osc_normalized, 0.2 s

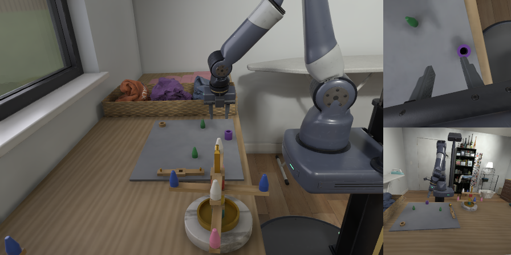R 392 -143 122, 0 -33 -94, -100 -1 0, 46. Camera 422 775 524, 8 -89 -44, -100 -6 -5

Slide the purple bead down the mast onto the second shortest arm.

[-0.152, -0.061, -0.184, 0.000, 0.000, 0.000, 0.17]
